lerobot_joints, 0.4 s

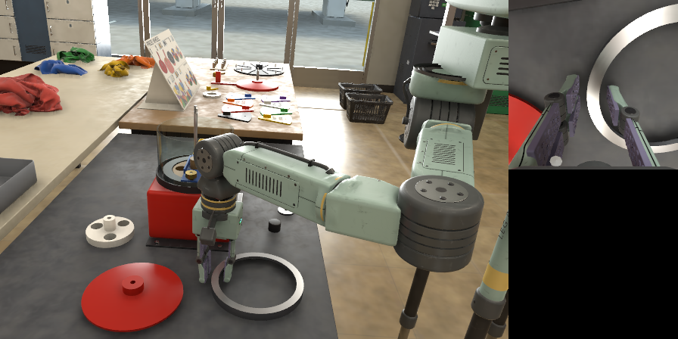R joints -76 87 95 118 -85 -87 55, 637 126 23, 0 0 -100, -99 13 0, 32. Torso joints 613. Base. Camera 568 794 554, 1 -91 -42, -100 -4 6
{"j1.pos": -76.2, "j2.pos": 87.4, "j3.pos": 94.9, "j4.pos": 118.1, "j5.pos": -85.1, "j6.pos": -86.8, "j7.pos": 55.4, "grip.pos": 27, "t1.pos": 612.7, "forward.pos": 0.0, "left.pos": 0.0, "turn_left.pos": 0.0}

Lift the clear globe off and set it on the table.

{"j1.pos": -75.2, "j2.pos": 91.8, "j3.pos": 85.7, "j4.pos": 117.8, "j5.pos": -93.4, "j6.pos": -92.8, "j7.pos": 54.7, "grip.pos": 22, "t1.pos": 612.8, "forward.pos": 0.0, "left.pos": 0.0, "turn_left.pos": 0.0}
